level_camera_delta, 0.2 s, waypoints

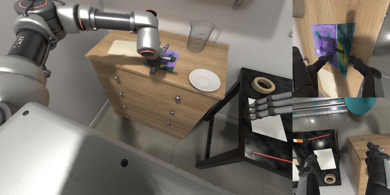R 412 350 155, 0 100 0, -92 0 39, 126, tips 0 -75 145, 23 74 147, 0 74 147, -23 74 147. L 59 439 508, 23 83 52, -32 56 -76, 43, tips 0 31 145, 23 -102 130, 0 -30 147, -23 -102 130. Base. Camera 588, 0 83 56, 100 0 0

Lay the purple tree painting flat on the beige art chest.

R500500500 L492494480500500500501t500501500i500500500m500499500r500500500
